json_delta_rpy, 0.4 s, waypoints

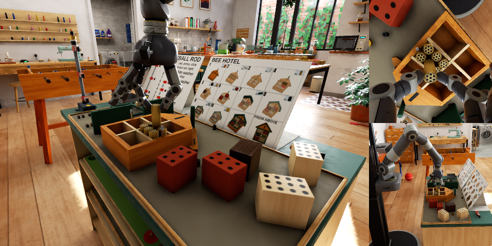R 514 100 160, -3 5 -100, -56 83 6, 22, tips 0 -24 176, 30 110 168, 0 21 178, -30 109 168. Camera 186 -328 309, 67 65 -36, 69 -72 0

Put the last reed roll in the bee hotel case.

{"arm": {"position": {"x": 0.7, "y": -1.0, "z": -5.0}, "grip": 0.05, "thumb": {"thumb_x": 0.0, "thumb_y": 3.0, "thumb_z": -1.0}, "index": {"index_x": 0.0, "index_y": 0.7, "index_z": -1.0}, "middle": {"middle_x": 0.0, "middle_y": -5.7, "middle_z": -2.2}, "ring": {"ring_x": 0.0, "ring_y": 2.0, "ring_z": -1.4}}}
